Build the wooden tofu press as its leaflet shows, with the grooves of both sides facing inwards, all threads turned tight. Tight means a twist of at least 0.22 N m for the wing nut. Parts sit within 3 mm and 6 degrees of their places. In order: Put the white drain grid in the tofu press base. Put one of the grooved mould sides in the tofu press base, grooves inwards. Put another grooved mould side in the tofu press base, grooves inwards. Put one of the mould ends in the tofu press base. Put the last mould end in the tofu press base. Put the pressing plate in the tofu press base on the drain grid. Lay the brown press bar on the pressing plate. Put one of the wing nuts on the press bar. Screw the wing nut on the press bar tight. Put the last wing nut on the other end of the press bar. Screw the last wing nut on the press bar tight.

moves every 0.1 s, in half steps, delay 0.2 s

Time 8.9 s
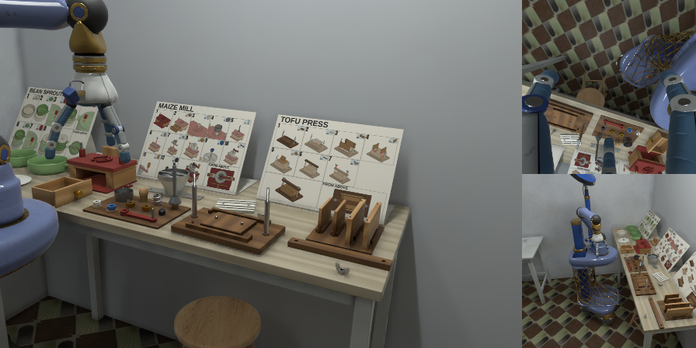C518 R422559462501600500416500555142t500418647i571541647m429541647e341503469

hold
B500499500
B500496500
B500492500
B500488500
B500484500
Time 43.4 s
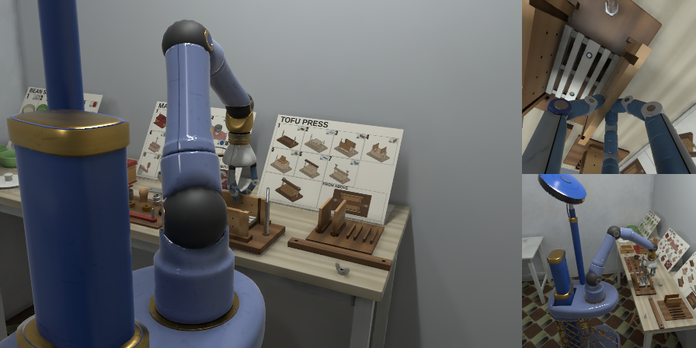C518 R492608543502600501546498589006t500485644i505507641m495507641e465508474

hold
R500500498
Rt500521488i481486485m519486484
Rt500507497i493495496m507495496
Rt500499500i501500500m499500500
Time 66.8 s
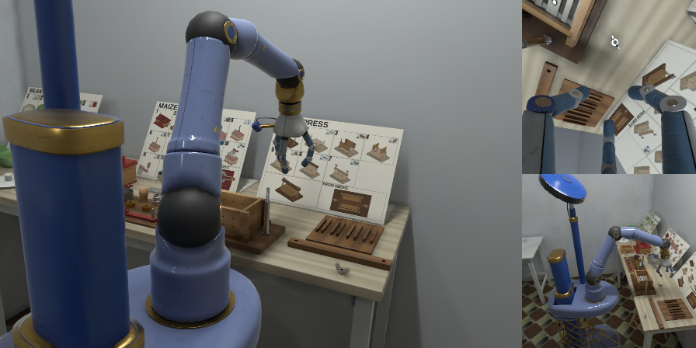C518 R525584547509598518542479588060t500462646i533519646m467519646e476504470

B498522500
B498525500
B498527500
B498530500
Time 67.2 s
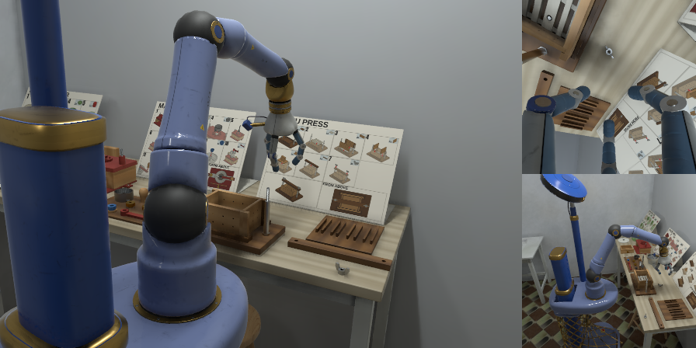C518 R517584551509598518542479588060t500462646i533519646m467519646e468504474

B498533499
B498536499
B498538500
B497540500
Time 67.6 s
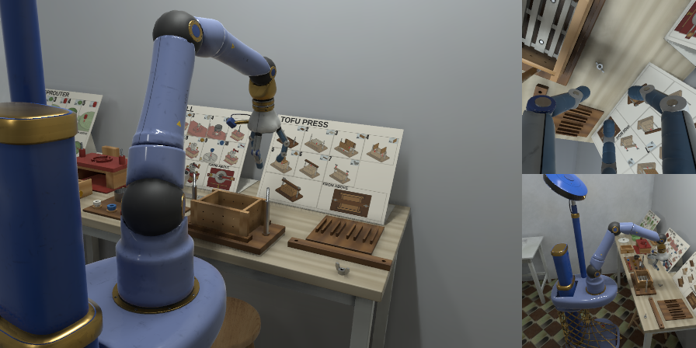C518 R506584558509598518542479588060t500462646i533519646m467519646e456504481

B497542500
B497545500
B497547500
B497548499
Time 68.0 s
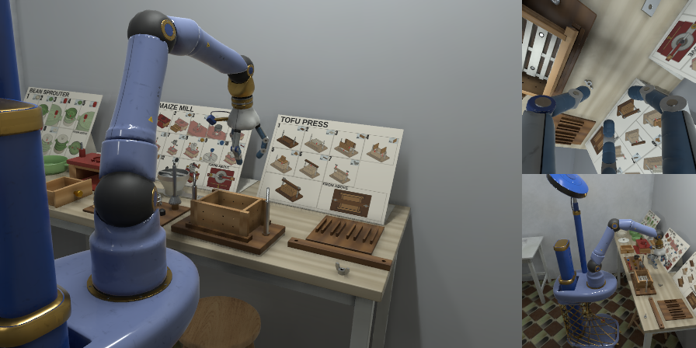C518 R493584566509598518542479588060t500462646i533519646m467519646e445504487

B497550499
B497551500
B496553500
B496554500
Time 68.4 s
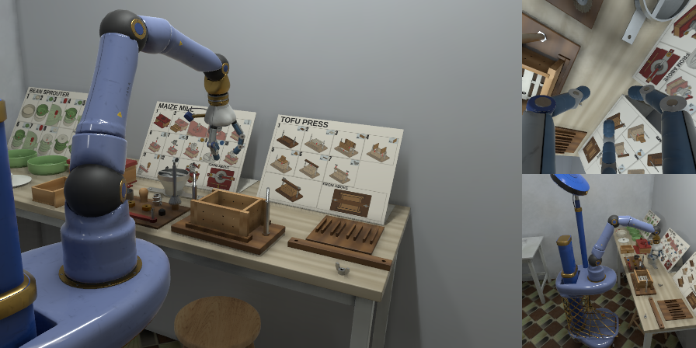C518 R475584576509598518542479588060t500462646i533519646m467519646e428504497

B496555500
B497555500
B497556499
B496556499
